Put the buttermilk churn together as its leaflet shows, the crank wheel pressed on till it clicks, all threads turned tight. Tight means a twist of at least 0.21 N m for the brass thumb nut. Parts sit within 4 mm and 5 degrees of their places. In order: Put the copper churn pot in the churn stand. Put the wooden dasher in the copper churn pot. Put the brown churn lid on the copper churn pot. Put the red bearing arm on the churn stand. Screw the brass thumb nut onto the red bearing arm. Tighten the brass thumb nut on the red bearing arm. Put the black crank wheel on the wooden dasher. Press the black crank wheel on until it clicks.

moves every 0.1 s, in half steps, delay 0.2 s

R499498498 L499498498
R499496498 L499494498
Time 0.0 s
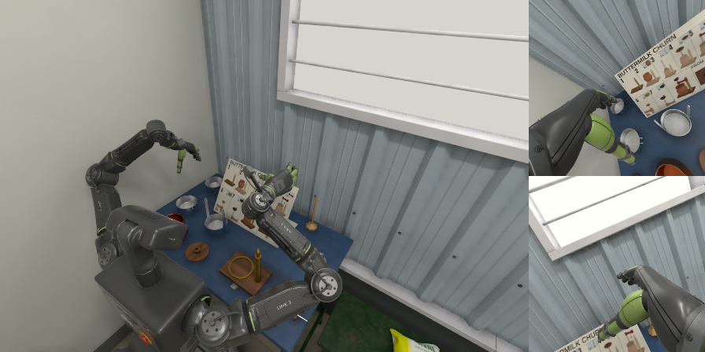C535 R517629443490533594592468521096t515488623i521606624m504606625r487607622l472604602e550666356 L424649484500600499448500415096t515512623i521394624m504394625r487393622l472396602e350644451

R501488497e500490500 L499488498e500490500
R500476496e502478499 L501478497e500478500
R500468496e502468499 L501468497e498468501
R499460498e500462500 L500460496e500462500
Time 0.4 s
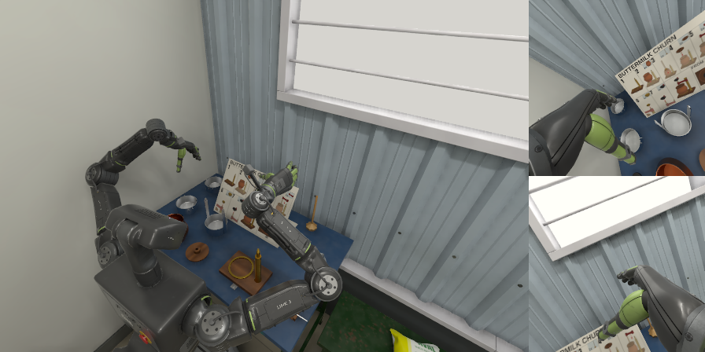C535 R517627443490533594592468521096t515488623i521606624m504606625r487607622l472604602e550663356 L424647484500600499448500415096t515512623i521394624m504394625r487393622l472396602e350641451

R499452498e498456501 L498450496e502458499
R498448496e497454503 L499446498e504454500
R500448496e498454501 L501448497e502454499
R501454497e500458500 L501456497e500458500
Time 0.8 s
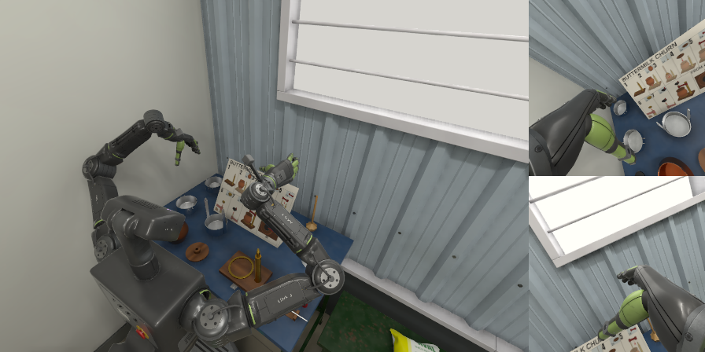C535 R517617443490533594592468521096t515488623i521606624m504606625r487607622l472604602e549654357 L424637484501600499448500415096t515512623i521394624m504394625r487393622l472396602e351632450

R501458497e500460500 L499458498e500460500
R499456498e500460500 L498456496e500460500
R498458496e500460500 L498458496e500460500
R498458496e500460500 L498458496e500460500
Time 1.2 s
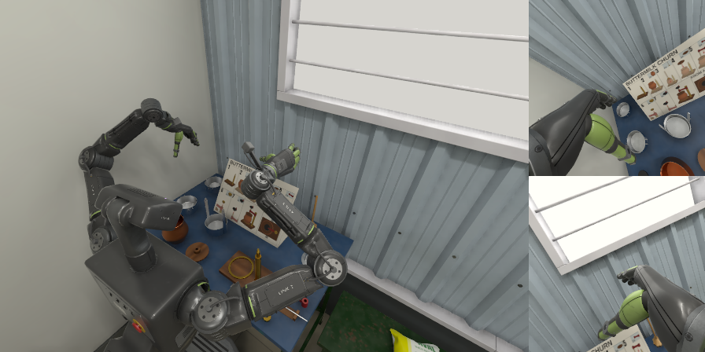C535 R517607443490533594592468521096t515488623i521606624m504606625r487607622l472604602e549645357 L424628484500600499448500415096t515512623i521394624m504394625r487393622l472396602e351623450

R500460496e500462500 L499458498e500460500
R501460497e502462499 L501460497e500460500
R501458497e500460500 L501458497e500460500
R499460498e500460500 L498460496e498462501
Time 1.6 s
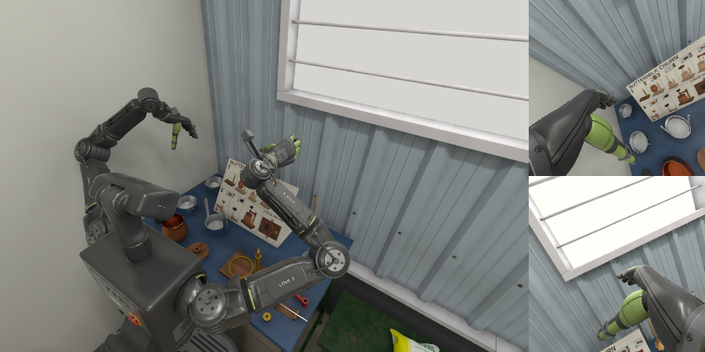C535 R517599443490533594592468521096t515488623i521606624m504606625r487607622l472604602e549636357 L424619484500600499448500415096t515512623i521394624m504394625r487393622l472396602e351614450

R498460496e500460500 L498458496e500460500
R498458496e500460500 L499458498e500460500
R500456496e500460500 L501458497e501460502
R501456497e500460500 L501456497e501458502
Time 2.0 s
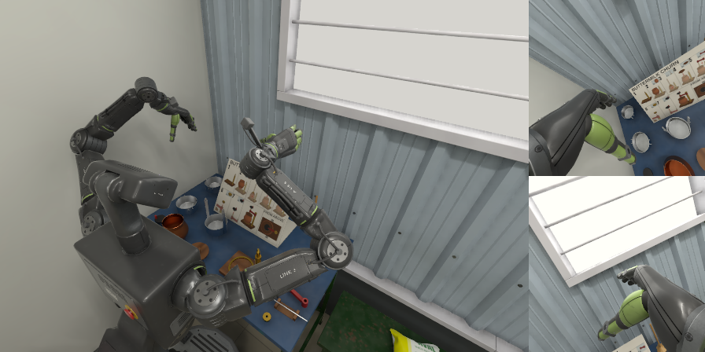C535 R517590443490533594592468521096t515488623i521606624m504606625r487607622l472604602e549627357 L424610484500600499448500415096t515512623i521394624m504394625r487393622l472396602e351605450

R501456497e500458500 L498454496e500456500
R498456496e500458500 L498454496e500458500
R498456496e500458500 L498458496e500460500
R498460496e500462500 L501460497e500460500
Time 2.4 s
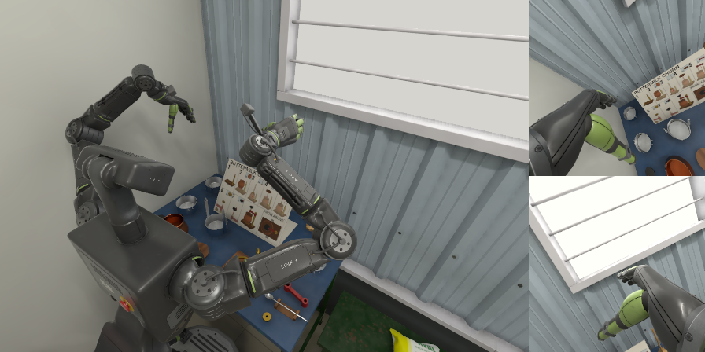C535 R517581443490533594592468521096t515488623i521606624m504606625r487607622l472604602e549618357 L424601484500600499448500415096t515512623i521394624m504394625r487393622l472396602e351596450

R501466497e501466497 L501466497e498464501
R501476497e503474497 L501476497e496472502
R500488496e502486499 L498486496e496486502
R498494496 L498494496
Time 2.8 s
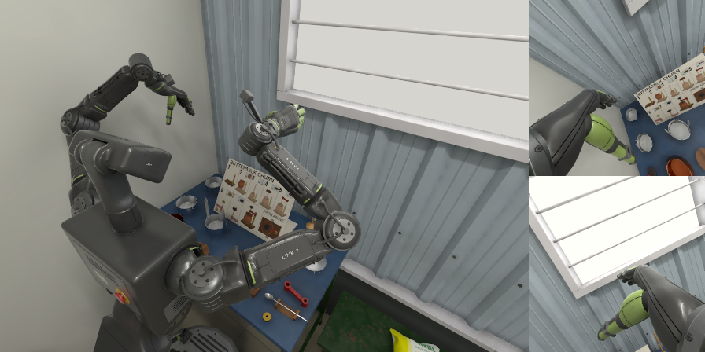C535 R517574443490533594592468521096t515488623i521606624m504606625r487607622l472604602e550610356 L425594484500600499448500415096t515512623i521394624m504394625r487393622l472396602e350588450

hold
hold
hold
hold
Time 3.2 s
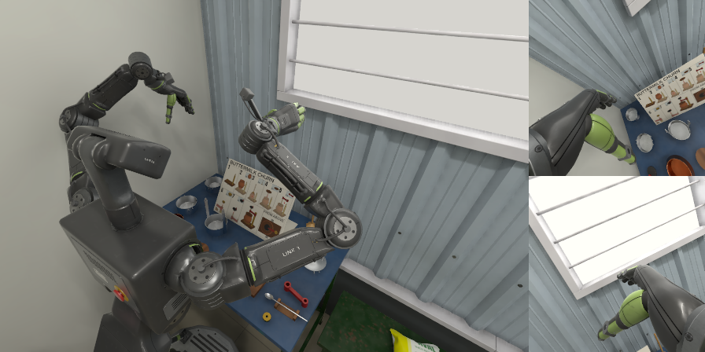C535 R517573443490533594592468521096t515488623i521606624m504606625r487607622l472604602e550610356 L424594484500600499448500415096t515512623i521394624m504394625r487393622l472396602e350588451

Rt500499500i500502500
Rt500493497i500508496m500504498r500502499
Rt500485492i500518490m500513493r500509495l500505497
Rt501481488i500521485m500516489r500517489l499509494
Rt498483488i500518487m500515488r500518487l498516486
Rt499490491i500511490m500511491r500511491l498516485
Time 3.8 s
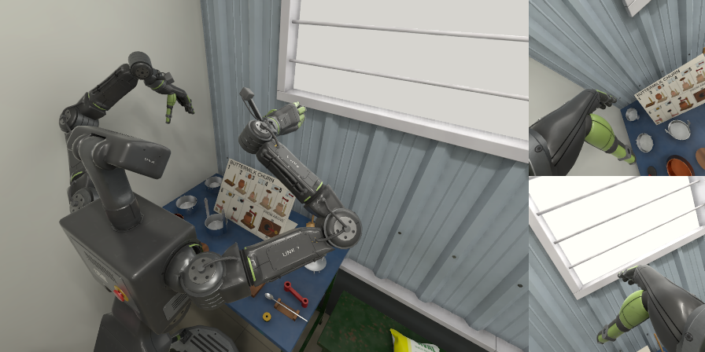C535 R517573443490533594592468521096t515478618i521616620m504615621r487612619l472607601e550610356 L424593484500600499448500415096t515512623i521394624m504394625r487393622l472396602e350588451

Rt500495494i500504495m500508493r500508493
Rr500505496l499506493
Rl499503497
R500490496501498497500t500508507i500488509m500489509r500489509l502495505 L501488497
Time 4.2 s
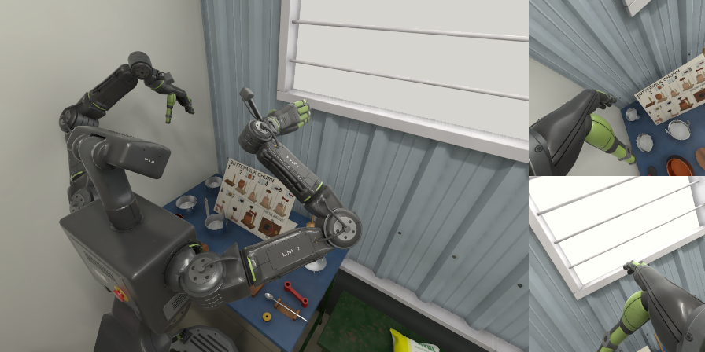C535 R517573443490533594592468521096t515464607i521630608m504629609r487629606l470623586e550610356 L424593484500600499448500415096t515512623i521394624m504394625r487393622l472396602e350588451

R500474496500496496500t500511509i500495504m500497503r500494505l501496504 L501474497500498500500
R501452497501492493500t500512508i500494503m500497501r500495504l501496504 L500456496500494500500
R500432496503488488500t500501501i500496504m500496504r500496503 L498438496500492500500
R495426489502484481500t500498499i500498503m500496504 L500422496502490499500
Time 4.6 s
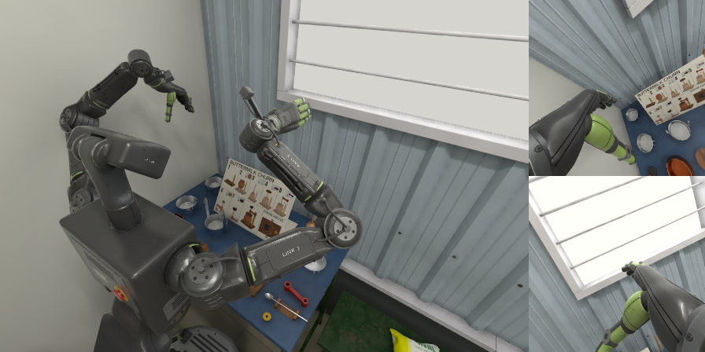C535 R517570443489534594591466523096t515472613i521623613m504624613r487623611l471620589e549608356 L425590484500600499449499414096t515512623i521394624m504394625r487393622l472396602e352585450

R485428481503480477500t500498499i500497503l501499502e498474486 L500410496502488499500
R472454469502476475500t500501500m500497502e504488476 L489408496501486502500
R460500457504476474500t500503502i500498501l501498502e513512466 L470418496501484502500
R447538452504478474500t500511505i500492503m500496501l500497503e519530460 L445450495500482500500
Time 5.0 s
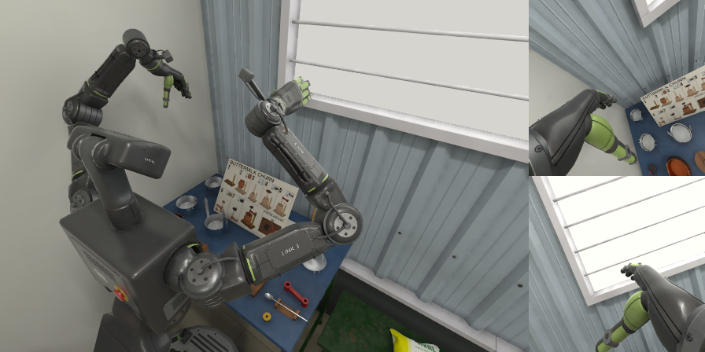C535 R514555441481535592581453534096t515473614i521619616m504621616r487619614l471619590e549603353 L424573484501600499456500410096t515512623i521394624m504394625r487393622l472396602e361575446

R436556452503478477500t500502501i500499500m500499500 L419492496500482500500
R423554463501480478500t500507503i500496502m500498501 L401516504500484500500e432526492
R413542478501480478500t501515505i500493503m500495502 L394516514502484499500
R407522494501478478500t501521506i500489504m500493502 L401498524500486500500
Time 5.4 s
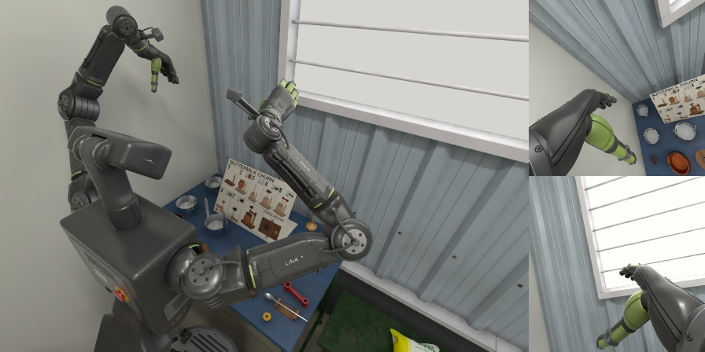C535 R503564431473537589564438545096t515479617i521615618m504618618r487619614l471616593e552609346 L411566483501600499468500405096t515512623i521394624m504394625r487393622l472396602e354575443

R408506509501478478500t500492497i500506498m500503500 L413478531501488502500
R408492520501478478500i500510496e476468557 L431476532501488502500
R406482526501478478500e467458562 L450494525501488502500
R400478526503480477500m500501499e458456568 L466512513500490500500
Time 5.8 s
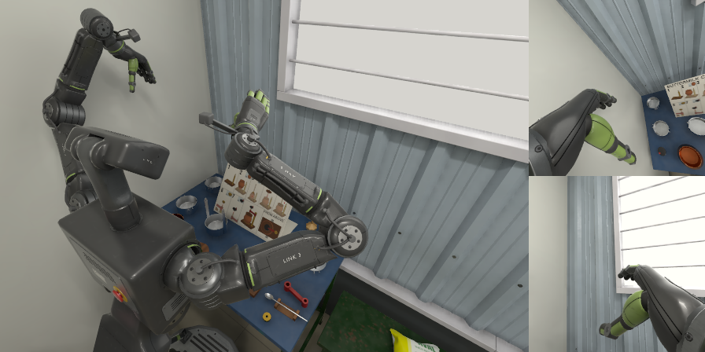C535 R482568431466542584545428554096t515487620i521613619m504616619r487619614l471616594e549605355 L390565489501600500478500402096t515512623i521394624m504394625r487393622l472396602e348577441

R398478527503480479500t500498499e451458566 L484522503500492500500
R398476527502480479500 L497518497
R401476528502480479500
R401480528503480479500
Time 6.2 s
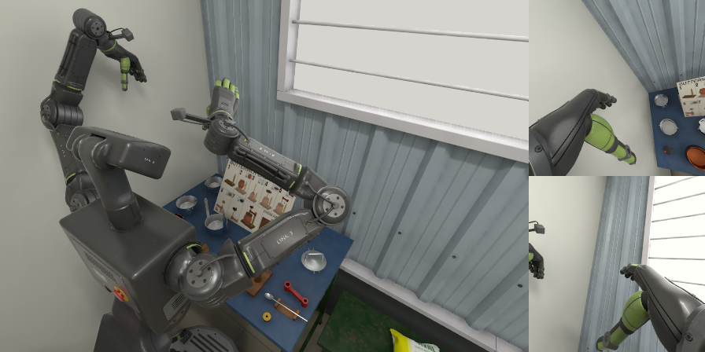C535 R460564438461547579523422558096t515476616i521618617m504618618r487619614l471616594e538596370 L384568493501600499485499401096t515512623i521394624m504394625r487393622l472396602e345580442

R401486528503480479500e439466550 L504498494
R401496528503478477500e439470544 L502498495
R401506528503476477500e440480543
R402520527503476477500e442490542
